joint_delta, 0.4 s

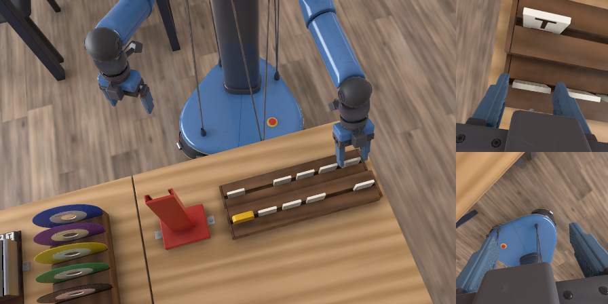R joints 5 -7 122 0 -110 7, 395 -241 203, 8 -1 -100, -21 -98 -1, 94. L joints 21 -4 88 1 -59 -3, 471 364 55, 40 14 -91, 32 -95 0, 59. Torso joints 786. Base. Camera 910 124 1107, -39 -10 -92, -7 99 -8

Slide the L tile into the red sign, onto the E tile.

L500508474500519499500 B500500500
